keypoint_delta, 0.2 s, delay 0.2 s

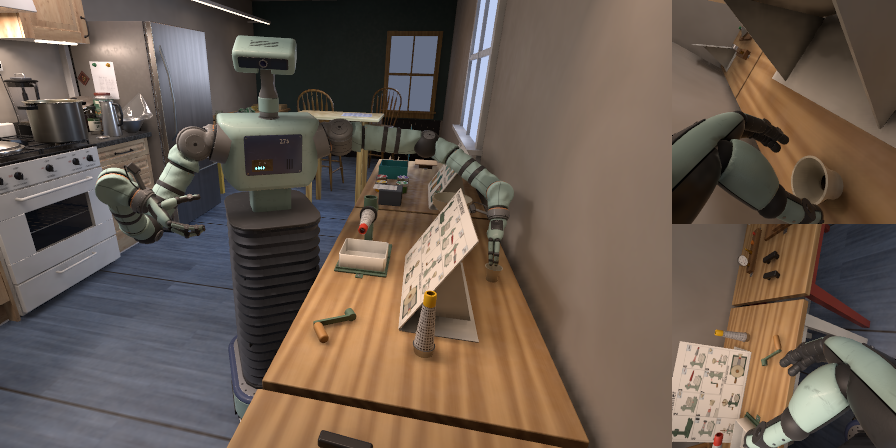R -329 324 859, 93 -1 37, 27 72 -65, 70, tips 13 -2 105, 20 81 105, 5 81 105. L 496 517 1038, 12 99 -4, 33 0 94, 69, tips 12 2 104, 20 -80 106, 6 -80 105. Base. Camera 598, 1 37 93, 100 -2 0

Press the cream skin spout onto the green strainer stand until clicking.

R499500500501500501501500501t500500500i500500500m500501500 L499504500500499496503500505i500500500m500500500 B500500500
